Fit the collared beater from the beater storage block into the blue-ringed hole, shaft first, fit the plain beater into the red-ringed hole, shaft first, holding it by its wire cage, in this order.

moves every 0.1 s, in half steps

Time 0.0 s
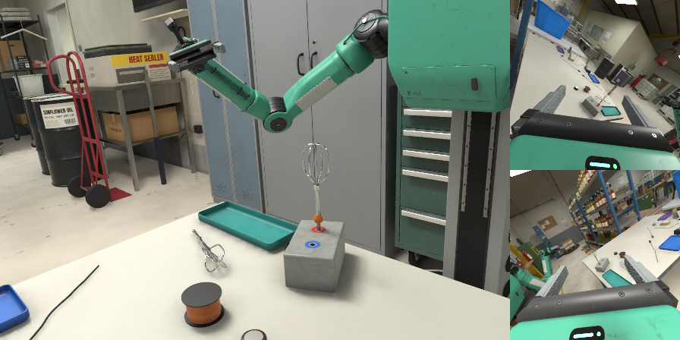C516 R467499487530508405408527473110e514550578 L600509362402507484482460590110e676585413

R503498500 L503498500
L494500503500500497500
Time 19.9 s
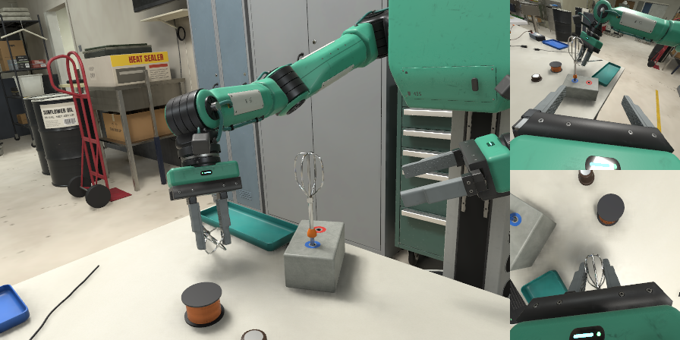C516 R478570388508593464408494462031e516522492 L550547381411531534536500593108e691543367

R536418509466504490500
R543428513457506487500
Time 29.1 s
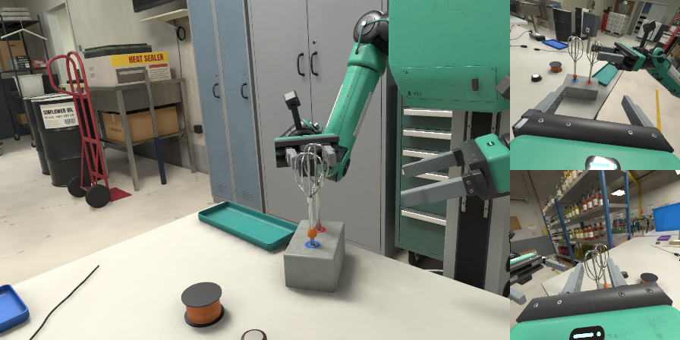C516 R519539390499492400400499501045e549580526 L550547382411531534536500593108e691544367

R502488571
R502482579499498501514
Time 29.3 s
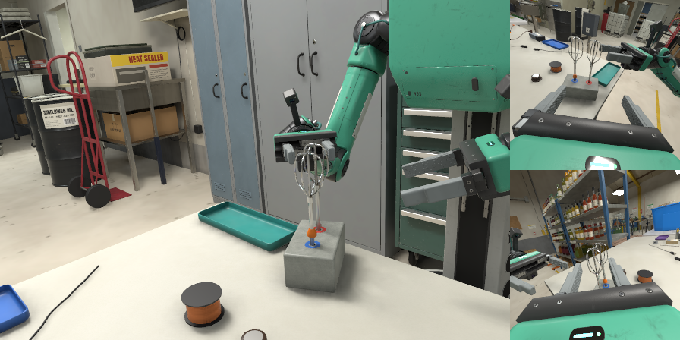C516 R519538397499493400400500501052e549582531 L550547382411531534536500593108e691544367

R502476585
R501472586500500500506
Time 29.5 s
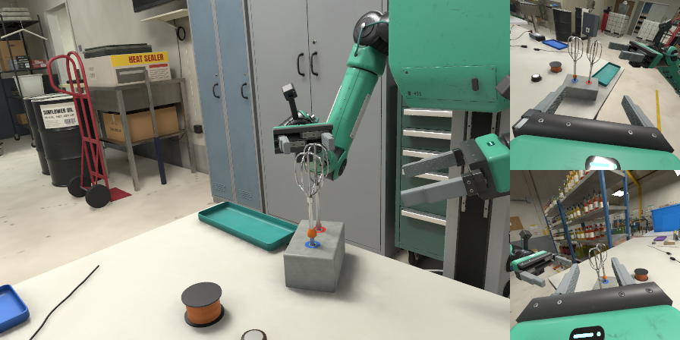C516 R519536406499492400400499501062e549583538 L550547382411531534536500593108e691544367

R502472576
R503478561
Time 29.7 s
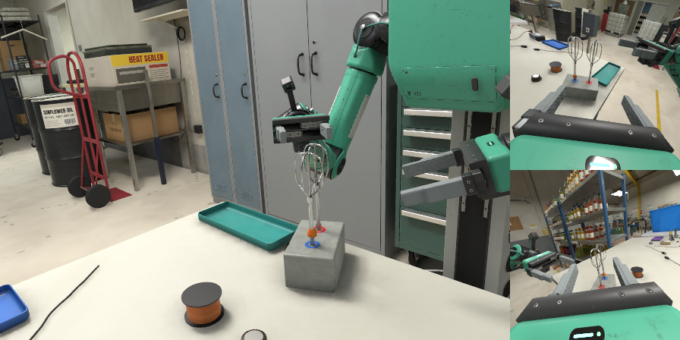C516 R520533414499493400400499501068e549584544 L550547382411531534536500593108e691544367

R501486542
R501490525
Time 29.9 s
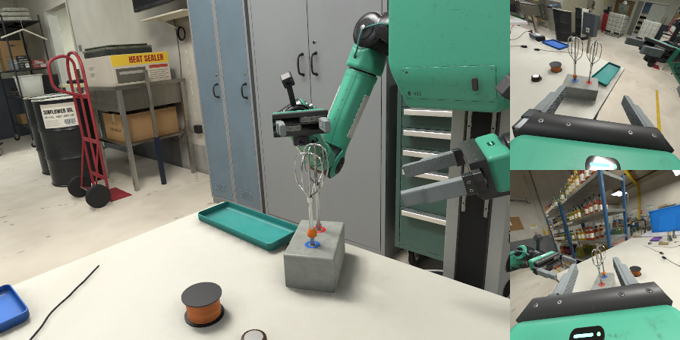C516 R520532419499493400400499501068e549584548 L550547382411531534536500593108e691544367

R499494513
hold
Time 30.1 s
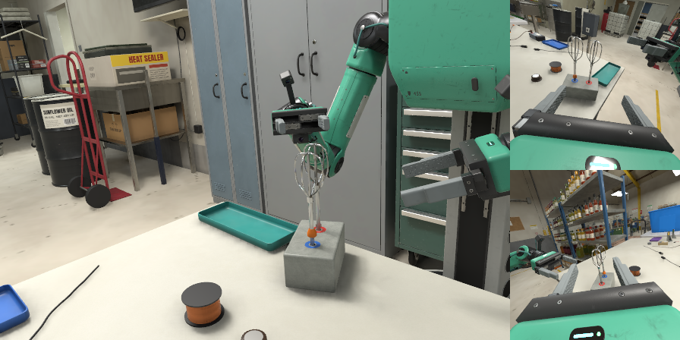C516 R520532420499492400400499501068e549584549 L550547382411531534536500593108e691544367

hold
hold
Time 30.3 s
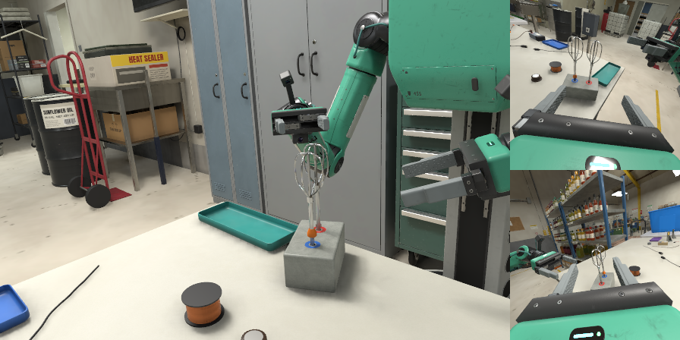C516 R519532420499492400400499501068e549584549 L550547382411531534536500593108e691544367

hold
hold
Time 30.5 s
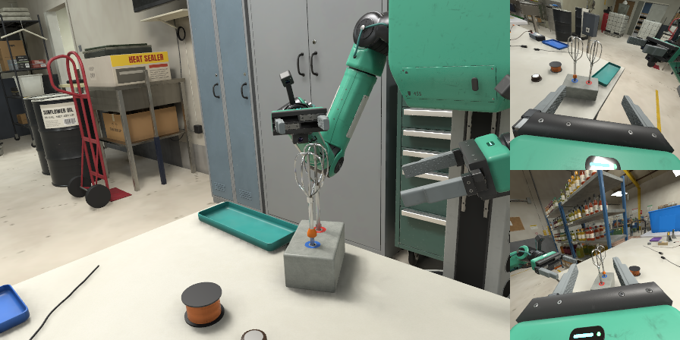C516 R519532420499492400400499501068e549584549 L550547382411531534536500593108e691544367

hold
hold
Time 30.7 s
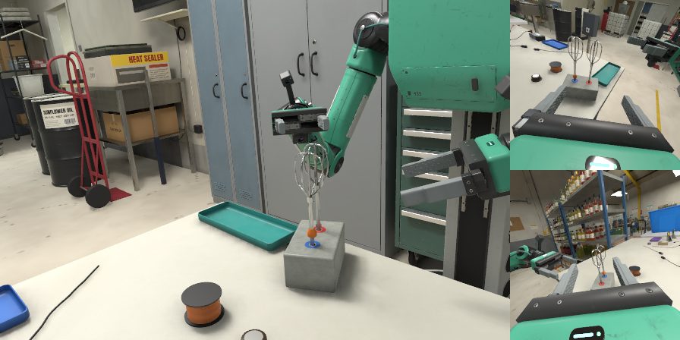C516 R519532420499492400400499501068e549584549 L550547382411531534536500593108e691544367

hold
hold
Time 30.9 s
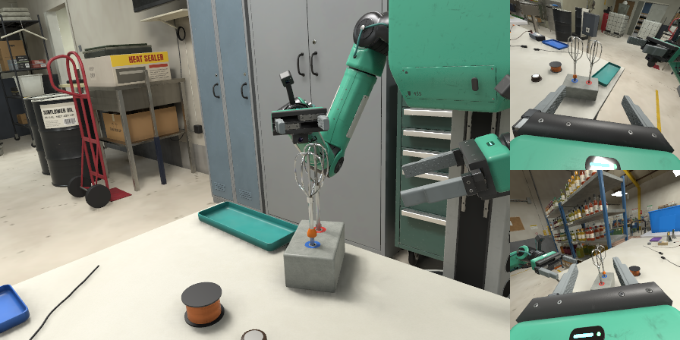C516 R519532420499492400400499501068e549584549 L550547382411531534536500593108e691544367

done
